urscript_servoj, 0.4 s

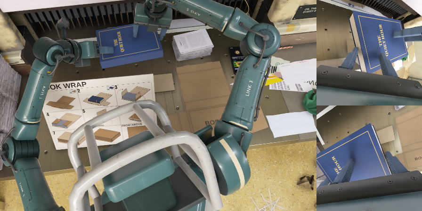R joints 131 46 -114 85 -66 85 65, 525 -261 353, 22 11 -97, -47 -86 -20, 79. L joints 79 7 -46 80 -104 81 30, 539 -96 351, 23 -70 -67, -61 -64 46, 54. Torso joints 452. Base. Camera -54 14 1038, 42 -22 -88, -49 -87 -2
servoj([2.2779, 0.8066, -1.9841, 1.4895, -1.1503, 1.4880, 1.1380]) # right
rq_move(72) # right
servoj([1.3808, 0.1172, -0.8073, 1.3907, -1.8225, 1.4183, 0.5156]) # left
rq_move(130) # left
set_torso([0.452])
set_base([0.000, 0.000, 0.0000])

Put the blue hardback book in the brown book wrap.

servoj([2.2764, 0.8040, -1.9711, 1.4947, -1.1346, 1.4608, 1.1538]) # right
rq_move(80) # right
servoj([1.3723, 0.1000, -0.8013, 1.3906, -1.7986, 1.3996, 0.4873]) # left
rq_move(136) # left
set_base([-0.008, -0.011, 0.0004])
